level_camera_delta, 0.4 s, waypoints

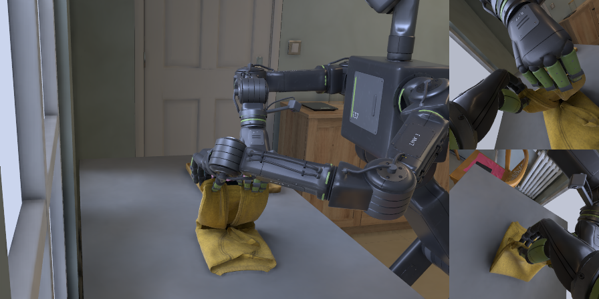R 97 390 1103, -1 97 22, 9 22 -97, 4, tips 16 39 123, 21 58 125, 4 58 124, -13 55 121, -28 57 110. L -7 389 1083, -10 89 45, 21 46 -86, 2, tips 16 -41 123, 22 -57 125, 4 -57 125, -13 -52 122, -28 -54 109. Base. Camera 1331, 1 27 96, 100 -4 0

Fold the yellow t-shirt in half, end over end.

R509527462504501500496t501509497i500494498m500499500r500500500l500500500 L508528462507501502498t501491497i499508497m500504498r500500500l500500500
